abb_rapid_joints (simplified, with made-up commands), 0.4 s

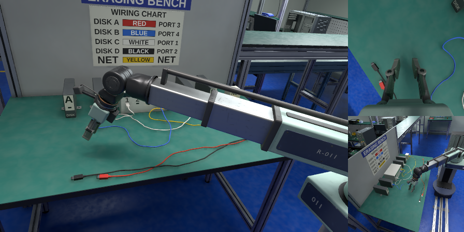R joints 35 95 142 139 2 -69 -5, 743 -476 891, 39 -23 -89, -50 -86 1, 30. Torso joints 535. Base. Camera 737 226 1364, -33 -80 -50, -94 32 10
MoveAbsJ [35.0,95.4,142.1,139.1,2.0,-68.5,-5.2], v10, fine, tool0;
g_MoveTo 30.0;
Set_torso [534.7];
Set_base [0.0,0.0,0.0];

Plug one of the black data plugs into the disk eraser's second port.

MoveAbsJ [32.3,94.5,132.6,129.7,10.3,-69.8,-23.9], v200, fine, tool0;
